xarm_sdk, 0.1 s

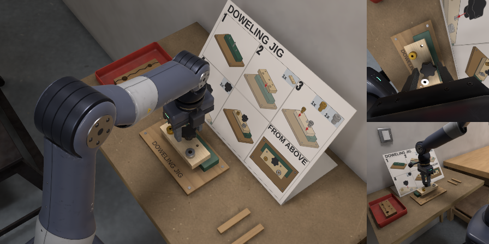R 485 85 83, 1 1 -100, 98 -20 0, 49. Base. Camera 29 -389 1055, 39 42 -82, 73 -68 0
arm.set_servo_cartesian([485.3, 85.0, 83.1, 179.8, -0.6, 78.7])
arm.set_gripper_position(378)
base.move(0.0, 0.0, 0.0)

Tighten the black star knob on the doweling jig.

arm.set_servo_cartesian([485.1, 84.9, 83.5, 179.5, -0.2, 108.2])
